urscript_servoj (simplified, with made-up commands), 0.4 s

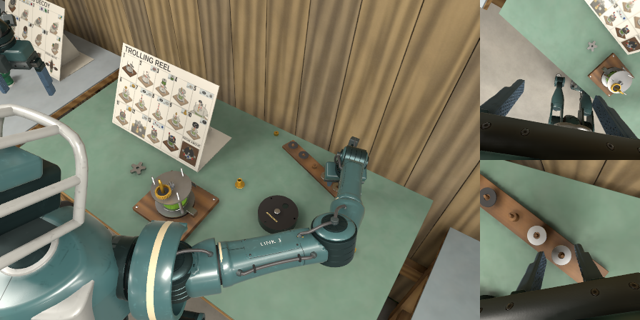R joints 87 75 -104 64 -78 55 -14, 498 -600 42, 34 0 -94, 1 -100 0, 46. L joints 147 33 -122 81 -46 102 -140, 438 208 415, -1 0 -100, 0 -100 0, 110. Torso joints 373. Base. Camera -223 -403 990, 64 9 -77, 11 -99 -3
right: servoj([1.5166, 1.3082, -1.8196, 1.1221, -1.3645, 0.9583, -0.2456])
right: rq_move(147)
left: servoj([2.5622, 0.5757, -2.1221, 1.4212, -0.7986, 1.7789, -2.4460])
left: rq_move(0)
set_torso([0.373])
set_base([0.000, 0.000, 0.0000])

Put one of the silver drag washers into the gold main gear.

right: servoj([1.4827, 1.2972, -1.8234, 1.1102, -1.3502, 0.9228, -0.2533])
set_base([0.000, 0.000, -0.0001])
